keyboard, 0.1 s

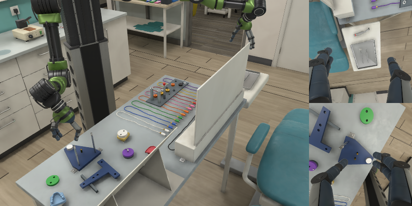R -404 761 899, -7 100 -3, -99 -7 13, 59, tips 0 -39 145, 12 38 147, -12 36 147. L 503 614 1554, -1 100 0, -63 -1 77, 126, tips 0 75 145, 12 -74 147, -12 -74 147. Base. Camera 909, -2 55 83, 100 3 0

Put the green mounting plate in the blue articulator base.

R> a8 r3 s16 z3
